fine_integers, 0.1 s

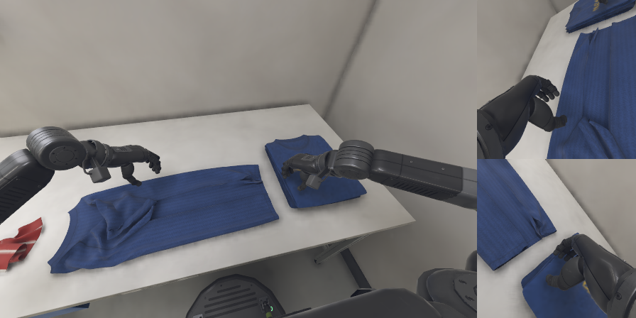R 385 -272 882, 0 0 -100, 92 39 0, 47, tips 15 16 124, 21 78 126, 4 78 126, -13 78 122, -28 80 109. L 466 190 928, 0 0 -100, -66 75 0, 46, tips 15 -16 124, 21 -77 125, 4 -78 125, -12 -78 121, -27 -80 109. Base. Head -12 45. Camera 97 -17 1364, 65 -15 -74, -21 -98 1
38483,-27243,88242,17296,26200,-48,4717,1470,1570,12448,2063,7782,12588,392,7791,12577,-1285,7768,12164,-2782,8045,10894,46559,19047,92847,-11075,29359,-50,4596,1470,-1649,12413,2082,-7734,12470,412,-7757,12487,-1221,-7830,12130,-2744,-8028,10936,0,0,0,-2079,7852

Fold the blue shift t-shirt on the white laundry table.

37812,-26296,88152,15444,27374,84,4754,1483,1540,12449,2060,7802,12589,395,7798,12573,-1283,7788,12167,-2778,8064,10892,46968,14436,92170,-9785,29819,-44,4627,1482,-1623,12413,2079,-7750,12471,415,-7764,12483,-1218,-7850,12133,-2735,-8059,10931,3,3,-1,-2080,7858
